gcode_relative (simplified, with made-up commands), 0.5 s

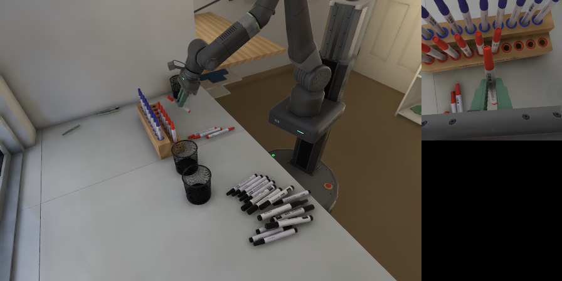R 562 -305 945, 37 -24 -90, -39 -92 9, 12. Base. Camera 1084 435 1503, -51 -56 -65, -71 70 -4

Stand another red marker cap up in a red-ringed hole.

G91 G1 X19.4 Y-31.9 Z14.0 A-7.0 B-18.6 C1.1 S0.4
